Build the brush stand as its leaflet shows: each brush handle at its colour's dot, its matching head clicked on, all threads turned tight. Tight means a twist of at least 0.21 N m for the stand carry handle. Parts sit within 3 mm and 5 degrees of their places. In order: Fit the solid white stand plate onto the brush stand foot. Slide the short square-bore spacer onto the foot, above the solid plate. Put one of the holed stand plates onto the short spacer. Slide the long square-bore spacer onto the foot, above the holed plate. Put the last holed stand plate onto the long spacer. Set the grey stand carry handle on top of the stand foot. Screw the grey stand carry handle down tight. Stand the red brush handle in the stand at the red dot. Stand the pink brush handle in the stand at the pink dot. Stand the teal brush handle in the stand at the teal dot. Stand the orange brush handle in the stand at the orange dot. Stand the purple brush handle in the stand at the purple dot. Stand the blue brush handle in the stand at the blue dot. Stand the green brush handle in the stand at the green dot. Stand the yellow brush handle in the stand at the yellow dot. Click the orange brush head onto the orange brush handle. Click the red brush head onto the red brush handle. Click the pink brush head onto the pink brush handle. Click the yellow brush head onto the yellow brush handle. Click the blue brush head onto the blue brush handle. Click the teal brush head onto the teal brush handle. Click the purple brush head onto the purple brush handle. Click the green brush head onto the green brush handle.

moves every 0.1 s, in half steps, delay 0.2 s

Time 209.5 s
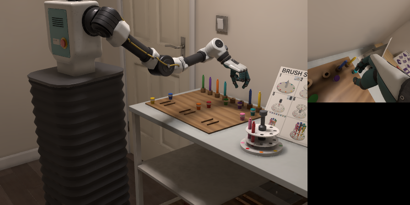C520 R600645720510599496592489462019t515530624i524564625m507564626r490540566l478539560e504610691

B504509530
B502504515
hold
hold
hold
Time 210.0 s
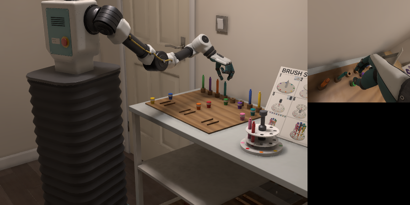C520 R591645747510599497596489473019t515530624i524564625m507564626r490540566l478539560e501610704

hold
hold
hold
hold
hold
